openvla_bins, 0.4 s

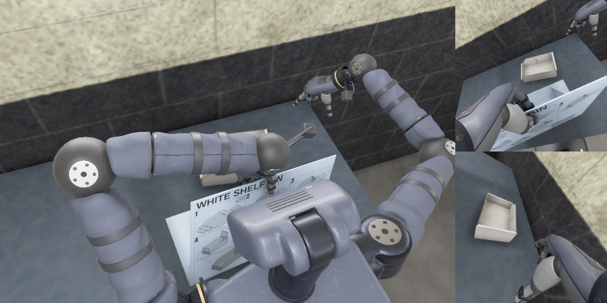R 275 -140 1190, 0 59 80, -93 -29 22, 72, tips 15 -12 123, 15 105 124, 6 44 75, -10 40 66, -22 39 59. L 95 82 864, 29 70 65, 48 48 -73, 0, tips 14 -35 125, 19 -46 122, 5 -48 123, -13 -48 122, -28 -56 109. Camera 1069, 0 -59 -80

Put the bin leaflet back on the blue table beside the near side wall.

128 128 128 128 128 128 190 128 128 128 128 128 128 128 128 128 128 128 128 128 128 128 161 124 139 130 145 107 0 128 128 128 128 129 128 128 128 128 128 128 128 128 128 128
